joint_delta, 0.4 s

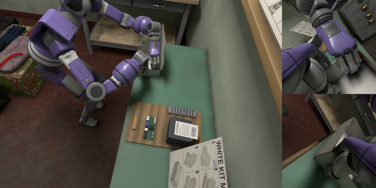R joints 80 32 -54 103 72 -77 -58, 494 -40 790, 32 -6 -95, -29 95 -15, 6, tips 14 44 123, 21 66 125, 4 65 124, -12 63 121. L joints 74 27 -38 98 73 -70 -39, 537 13 838, 15 -19 -97, -17 96 -22, 53, tips 15 -14 124, 21 -82 125, 4 -81 125, -13 -81 121. Torso joints 341. Base. Camera 572 -832 1674, -6 58 -81, 98 18 5

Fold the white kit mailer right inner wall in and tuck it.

R501497499495501500497494t500508497i500497499m500499500r500500500 L500496486486484496499497t500499500i500505501m500502501r500501500 B500500500
